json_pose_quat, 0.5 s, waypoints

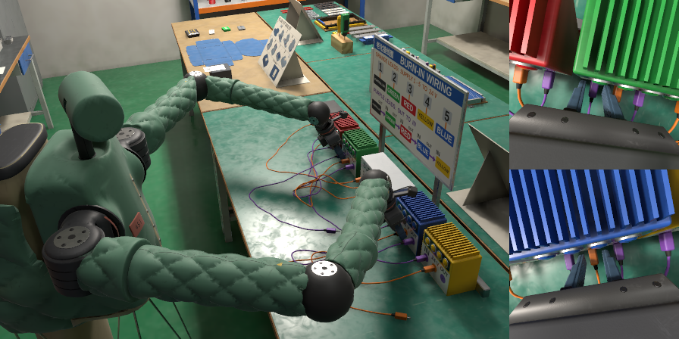R 894 104 48, 42 10 -90, 22 -98 0, 31. L 789 587 49, 42 9 -90, 22 -98 0, 31. Camera 518 -1076 1024, -3 85 -52, 100 -1 -7
{"right": {"position": [0.894, 0.104, 0.048], "rotation": [0.025, -0.970, -0.108, -0.218], "gripper": 0.031}, "left": {"position": [0.789, 0.587, 0.049], "rotation": [0.023, -0.970, -0.109, -0.217], "gripper": 0.031}}

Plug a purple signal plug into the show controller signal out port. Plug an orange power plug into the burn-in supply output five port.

{"right": {"position": [0.883, 0.095, 0.069], "rotation": [0.022, -0.971, -0.102, -0.217]}, "left": {"position": [0.774, 0.570, 0.074], "rotation": [0.022, -0.971, -0.104, -0.216]}}
